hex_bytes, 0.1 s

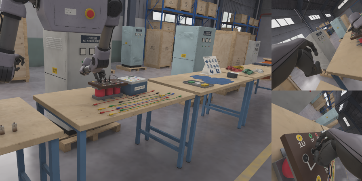R -264 408 1769, 35 93 14, 23 -23 94, 2, tips 15 34 107, 22 59 109, 5 42 67, -12 42 62, -27 38 56. L -736 268 1405, 11 80 59, -8 60 -79, 10, tips 16 -29 109, 22 -64 110, 5 -44 74, -11 -40 66, -27 -38 60. Base. Camera 552, 2 26 97, 100 -7 0

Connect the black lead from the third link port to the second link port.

8147FE767800800800E1C8008008008008008008007FF83C800800800800800800800800800800800800E4D800800800800800800800800800800800800800800800800800800
